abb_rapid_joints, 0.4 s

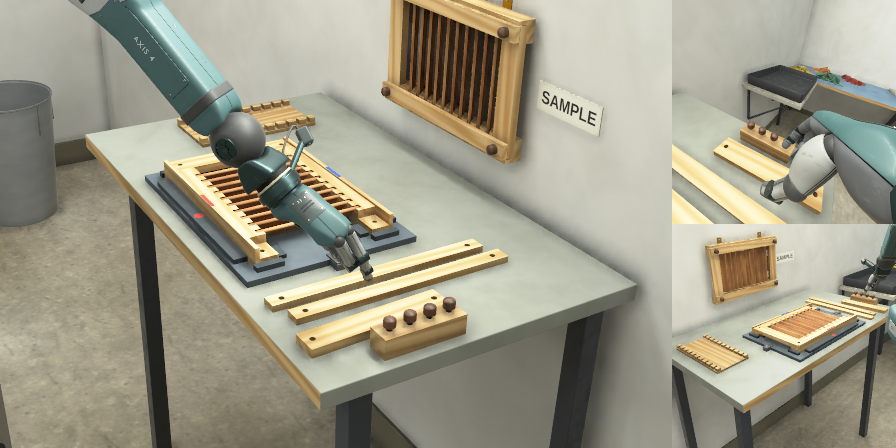R joints 105 60 76 -2 43, -94 -726 92, 33 -35 -88, -73 -68 0, 38, tips 15 11 124, 15 83 125, 6 44 74. Torso joints 748. Base. Camera -1270 -849 763, 88 11 -46, 13 -99 1
MoveAbsJ [104.6,60.0,76.2,-1.7,42.6], vmax, fine, tool0;
g_MoveTo 37.8;
Set_thumb [14.6,10.6,124.1];
Set_index [14.9,83.2,125.4];
Set_middle [6.2,43.5,74.2];
Set_torso [748.4];
Set_base [0.0,0.0,0.0];

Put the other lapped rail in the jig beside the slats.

MoveAbsJ [104.4,59.9,76.5,-1.9,42.7], vmax, fine, tool0;
g_MoveTo 38.1;
Set_thumb [14.7,10.3,124.1];
Set_index [14.9,83.4,125.4];
Set_middle [6.3,43.7,73.8];
Set_base [4.6,-0.1,-3.4];
